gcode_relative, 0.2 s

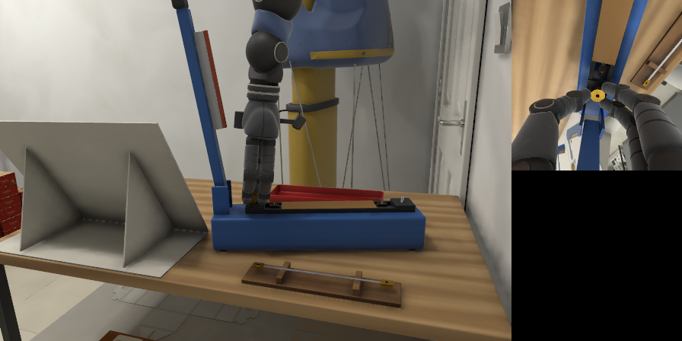R 254 -1003 110, -9 -9 -99, 63 -77 1, 16, tips 0 -21 177, 15 18 178, -15 16 179. Base. Camera 694 -1597 356, -57 78 -27, 81 58 -4

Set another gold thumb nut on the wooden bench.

G91 G1 X-0.3 Y-0.3 Z0.7 A0.0 B0.0 C12.5 S0.2
M100 (thumb) 0.0 7.0 -3.0
M100 (index) 0.0 -5.3 -2.1
M100 (middle) 0.0 -4.3 -1.8
